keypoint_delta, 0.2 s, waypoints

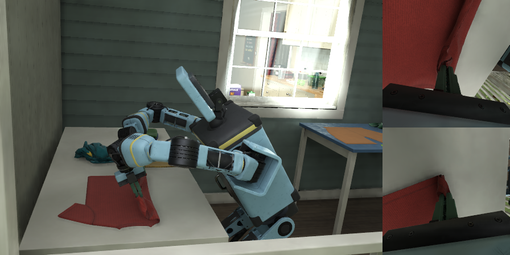R -186 674 1634, 38 92 10, 91 -39 17, 3. L -162 642 1317, 38 92 9, 87 -39 29, 3. Base. Camera 1514, 2 26 97, 100 -8 0

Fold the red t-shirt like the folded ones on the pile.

R491504499511496504503499499 L483510493501497505511495504 B500500500
